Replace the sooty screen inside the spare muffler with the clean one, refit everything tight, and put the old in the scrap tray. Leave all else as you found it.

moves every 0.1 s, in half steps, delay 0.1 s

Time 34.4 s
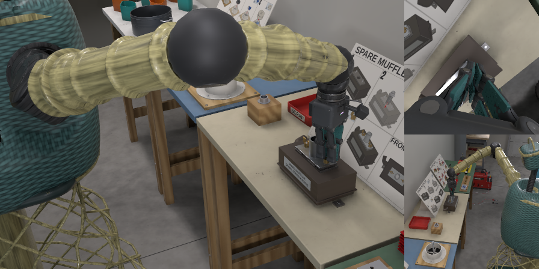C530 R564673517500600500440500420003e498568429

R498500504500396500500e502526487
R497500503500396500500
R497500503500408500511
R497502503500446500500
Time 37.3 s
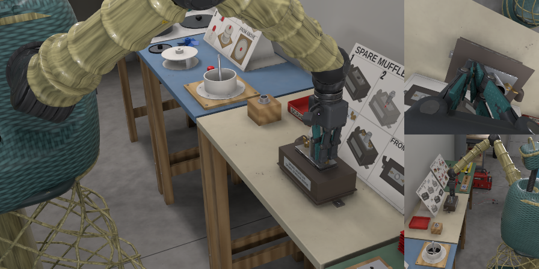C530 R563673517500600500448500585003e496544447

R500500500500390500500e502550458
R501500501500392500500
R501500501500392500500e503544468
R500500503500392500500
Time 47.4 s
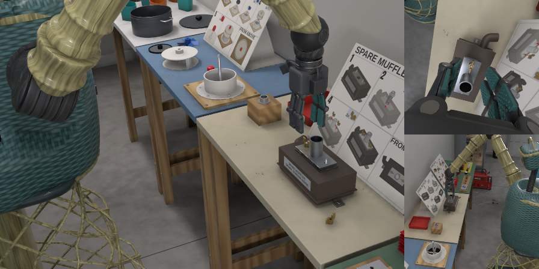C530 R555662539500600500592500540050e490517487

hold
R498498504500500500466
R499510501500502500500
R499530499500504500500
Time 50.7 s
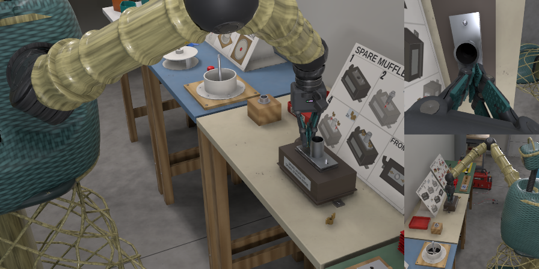C530 R555674539500600500400500492003e504554449

R497500503500394500500e505532479
R497500503499394501500
R497500503500394500500e504530483
R497500503500394500500
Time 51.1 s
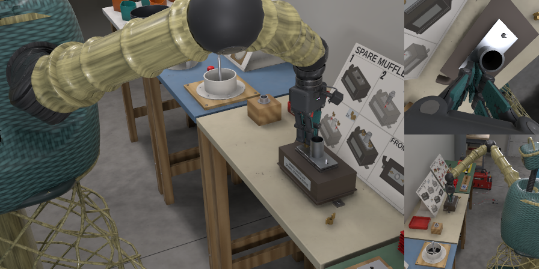C530 R555674539500600500436500423003e505561444

R497500503500394500500e504530483
R497500503500396500500
R497500503500400500500e502524485
R496500501500434500500
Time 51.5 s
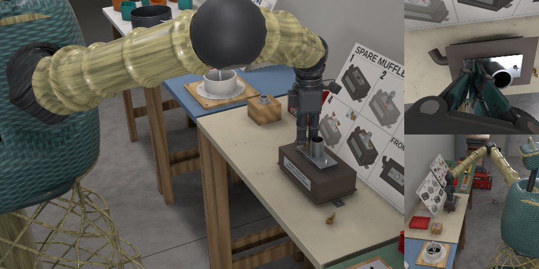C530 R555673539500600500508500400003e506566441

R496500501500474500500
hold
hold
R496500501500500500511
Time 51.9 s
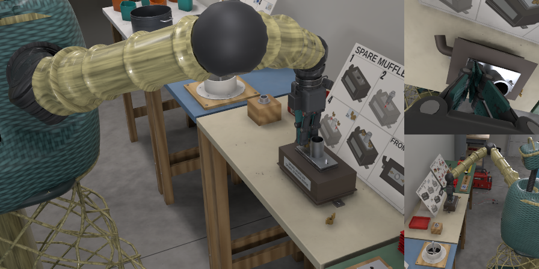C530 R555673539500600500537500407003e506568440

hold
hold
hold
R500498503500506500500
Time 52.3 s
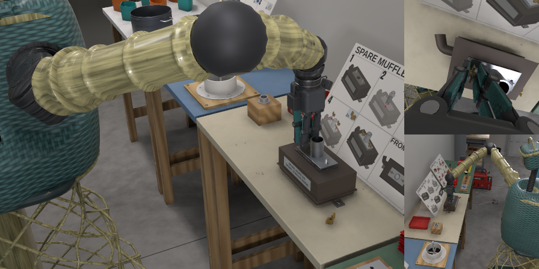C530 R555674539500600500537500407017e506568440

R500486503501540501500
R497470505501580501500e491472508
R497470508500600500500e492470512
R497488511500604500500e494446535
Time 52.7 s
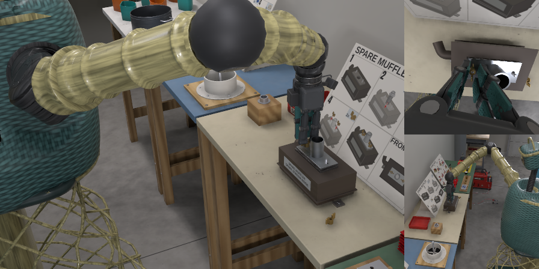C530 R555671539500600500508500400017e505565440

R500500508500604500500e493436546
R500500506500606500500
R499498501500610500500e494460529
R499498499500610500500
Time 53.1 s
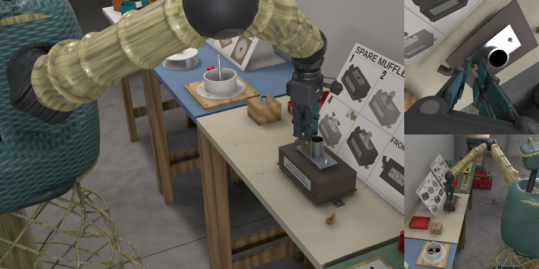C530 R555670541500600500436500423017e504554448

R500500500500610500500e494462532
R500500503500610500500
R499498501500608500500
R501496499500610500500e489456542
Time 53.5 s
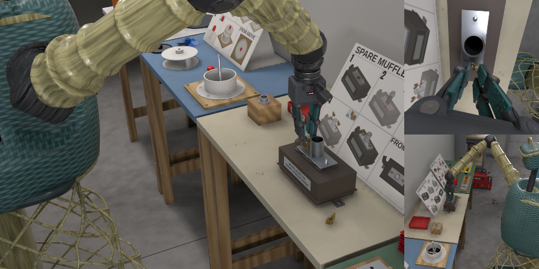C530 R555670541500600500400500495017e502545455

R504498496501614501500
R506502495501616501500
R504508496500618500500e491454565
R503514497500588500500
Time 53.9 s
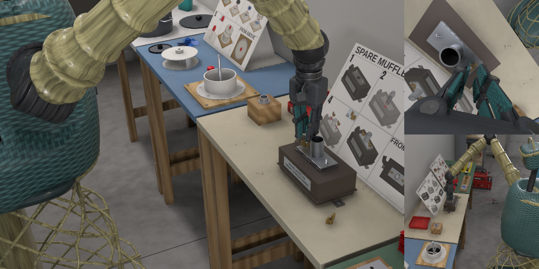C530 R555670540500600501430499571017e500535465

R501520499500540500483
R499518499500478500500
R499510501500420500500e514538458
R496504504500390500500e515552439
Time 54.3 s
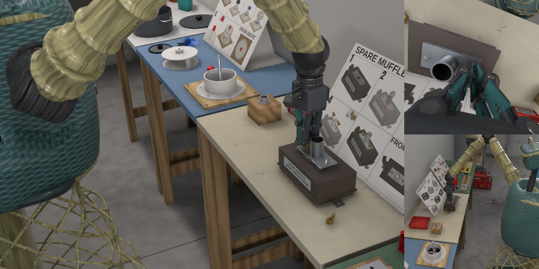C530 R556673539500600500455500590003e500533471

R496504504500382500500
R496504504500384500500e514552444
R494504503500386500500
R496504501500388500500e510550454
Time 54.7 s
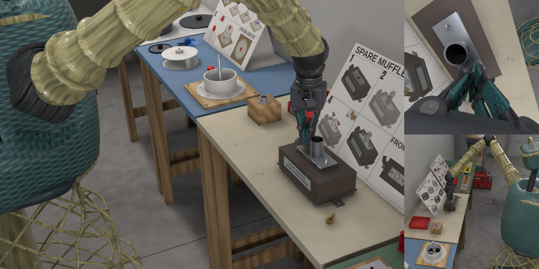C530 R555673540500600500404500528003e503543459

R496504501500388500500
R496504501500388500500e508546464
R497504500499390501500
R497504500500392500500e506538471
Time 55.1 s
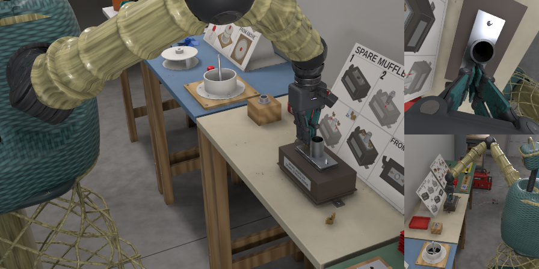C530 R555673539500600500414500449003e504552451

R497504500500392500500e506540471
R499504499500392500500
R499504499500392500500e504532478
R500504500500394500500
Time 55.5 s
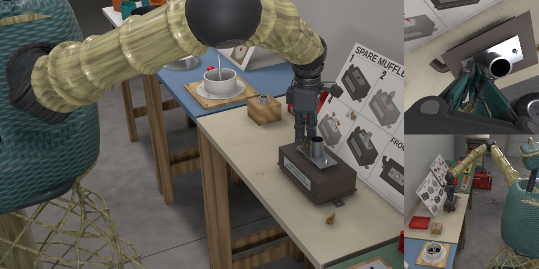C530 R554673539500600500475500403003e505559445

R500504500500406500511e504528483
R500504500500444500500
hold
R500498503
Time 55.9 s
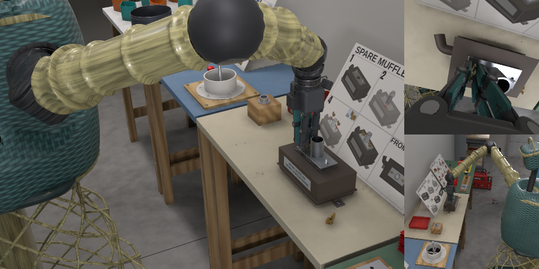C530 R554674538500600500536500407018e506564442

hold
hold
hold
R498484504500542500500
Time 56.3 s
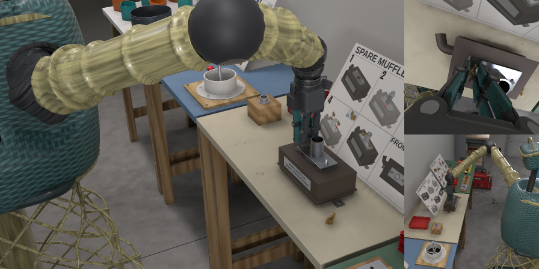C530 R554674539500600500537500407017e506564442

R497468505500586500500e488468508
R497470508500604500500e491466514
R498490510500604500500e496468522
R502500509500606500500e500466530
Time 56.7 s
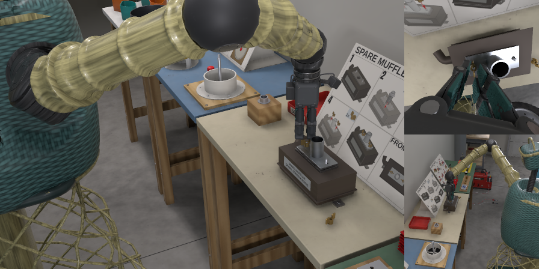C530 R554669540500600500478500402017e504559443

R503502506500608500500e498466531
R501498501500608500500
R497498500500610500500e493464528
R499498501500610500500
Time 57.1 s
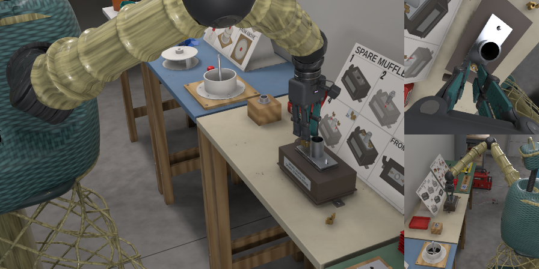C530 R555669540500600500415500448017e503551450

R499500501500610500500e492458536
R501500501500610500500
R501498499500610500500e489456545
R504498496500612500500
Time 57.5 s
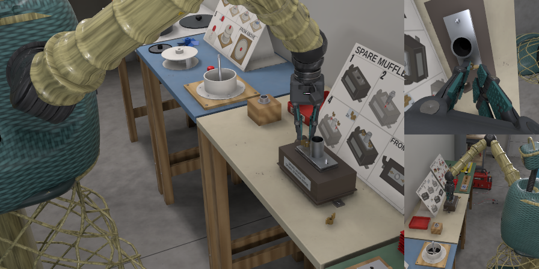C530 R555669541500600500404500527017e502542458

R506502495500616500500e487454555
R504508496500618500500e489456563
R503516497500584500500
R501520499500534500483
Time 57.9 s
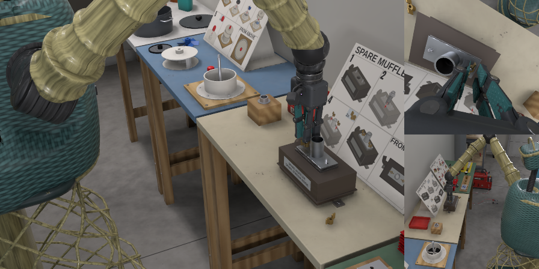C530 R556671539500600500456500590017e499533469

R499518499500472500500
R499508501500416500500e514538453
R496502504500388500500e516552434
R496502504500382500500
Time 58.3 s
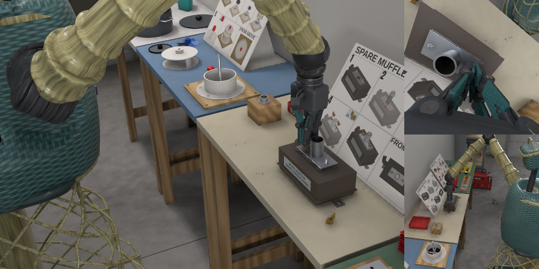C530 R556673539500600500430500572003e501535468

R494502503500384500500e513554443
R494502503500386500500
R496502501500388500500e510548454
R496502501500388500500
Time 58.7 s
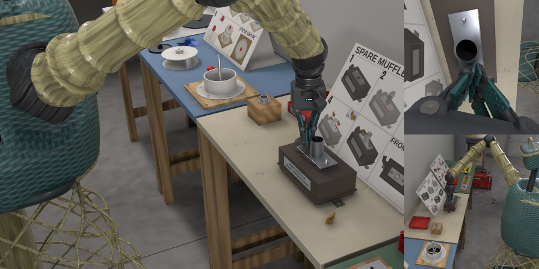C530 R555673540500600500400500495003e503545457

R497502500499388501500e508544464
R497502500499388501500
R497502500500390500500e505540469
R499502499500390500500
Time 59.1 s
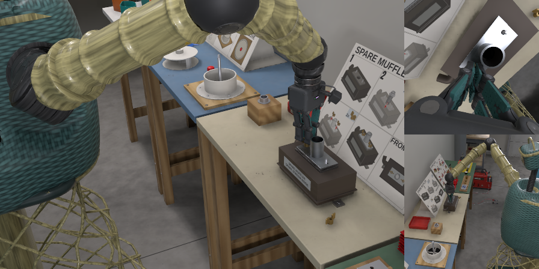C530 R555673539500600500435500424003e505554449

R499502499500392500500e503536470
R500502500500392500500
R500502500500392500500
R500502500500412500511e502526482
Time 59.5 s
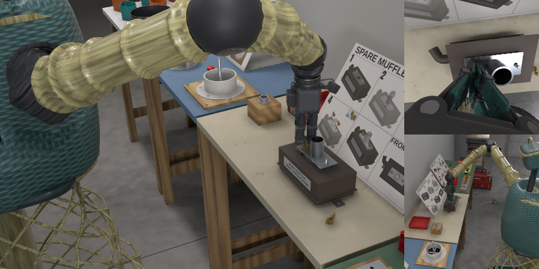C530 R554673539500600500508500400003e505561444

R501502501500454500500
hold
hold
hold
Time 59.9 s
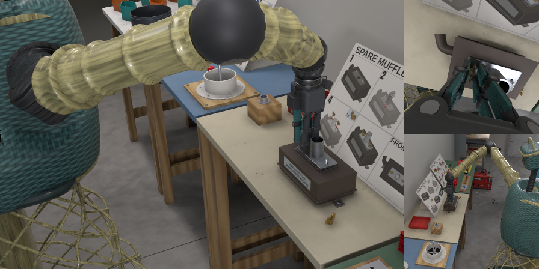C530 R555674539500600500537500407017e506564442

hold
hold
R497484503500542500500
R497468505500586500500
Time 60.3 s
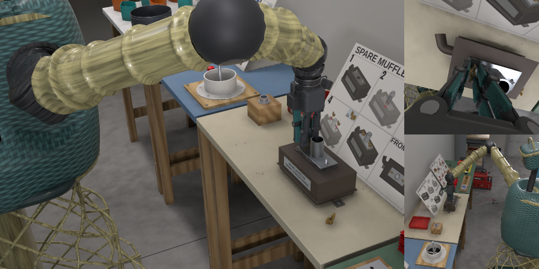C530 R555673539500600500534500406017e506564442

R498470510501604499500e489464515
R499488511500604500500e496472520
R501502507500606500500e500470527
R503502503500608500500
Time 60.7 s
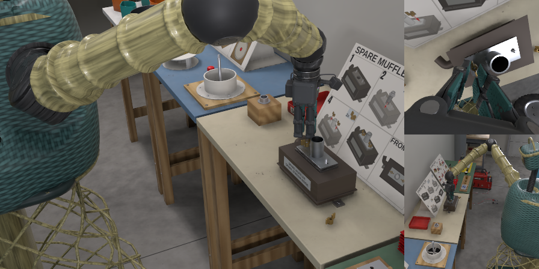C530 R554669540500600500459500409017e504557445

R499498501500608500500
R497498503500608500500e493464528
R500498503500610500500
R500500500500610500500e491460535
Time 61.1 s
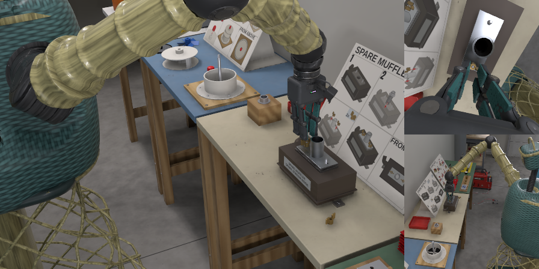C530 R554669541500600500406500466017e503549452

R500498500500610500500
R501498499500610500500
R504498496500612500500e489454548
R506504495500616500500
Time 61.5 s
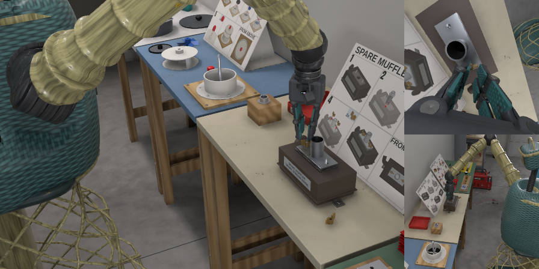C530 R555669540500600500411500546017e501539461

R505510493500618500500e489456563
R503514497500584500500
R500520500500534500483
R499518501500472500500
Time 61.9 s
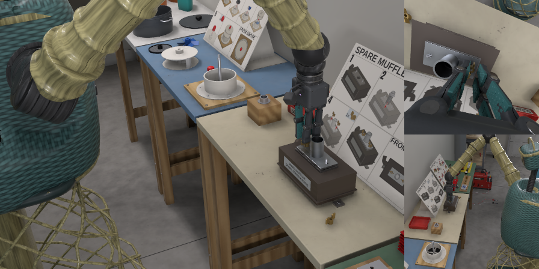C530 R556672539500600500462500592017e499531472

R499508501500418500500e514540453
R497504505500388500500e516552434
R496504504500382500500
R496504504500384500500e513554443
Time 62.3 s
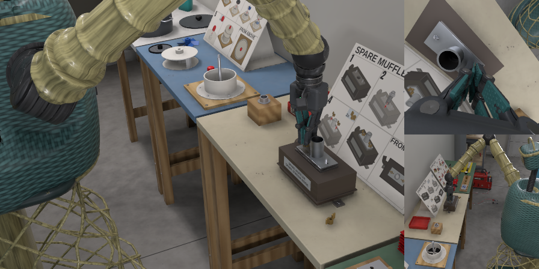C530 R556673539500600499417501555003e502537465

R496504504501386501500
R497504503501386501500
R496504501500386500500e509546459
R496504501500388500500
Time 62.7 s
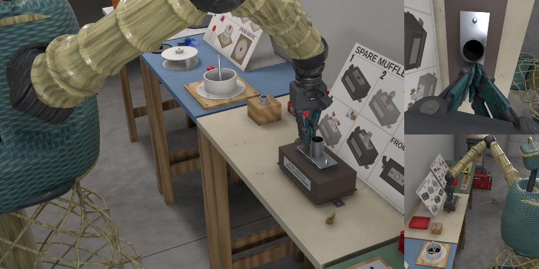C530 R555673539500600500403500476003e503547455

R496504501500388500500e508544464
R496504501500388500500
R497504500500390500500e507540475
R497504500500392500500
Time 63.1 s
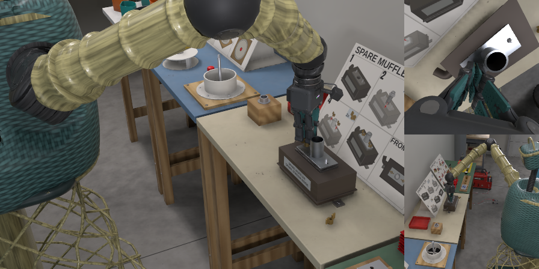C530 R555673539500600500451500413003e505555448

R497504500500392500500e504536478
R497504500500394500500
R499504501500414500511
R499504501500452500500e503518489
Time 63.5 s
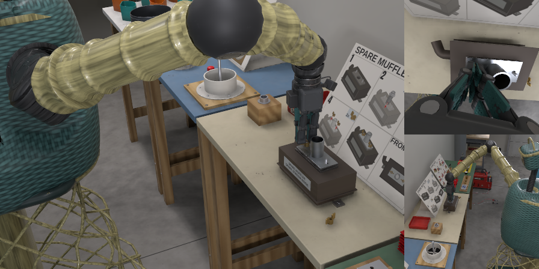C530 R555673539500600500525500403003e505562443

hold
hold
hold
hold
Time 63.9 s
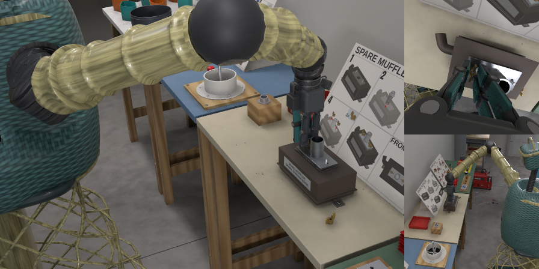C530 R554673539500600500537500407017e506564442

R498482504500544500500
R498468507500586500500
R500470508500604500500e491464516
R498488510500604500500e497472521
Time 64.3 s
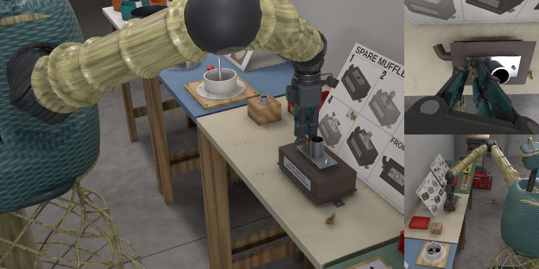C530 R554669539500600500497500400017e504560443

R501502507500606500500e500470527
R501504504500608500500
R500500503500608500500
R499496501500610500500e493464528
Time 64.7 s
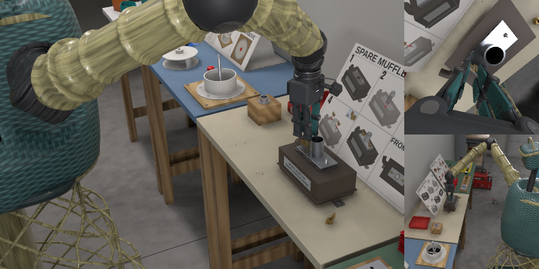C530 R555669541500600500427500432017e504553449

R499496501500610500500
R500500500500608500500
R500500500500608500500e491458541
R501498499500612500500
